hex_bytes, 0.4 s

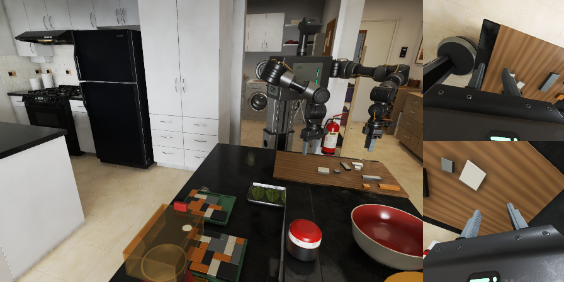R 499 483 1094, 0 100 0, -90 0 -44, 56. L 846 493 1164, -1 100 0, -23 0 -97, 38. Base. Camera 1496, 0 36 93, 100 0 0

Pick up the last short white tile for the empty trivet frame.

8008008008008008007DA595A9C8EA800800800A7F800800800
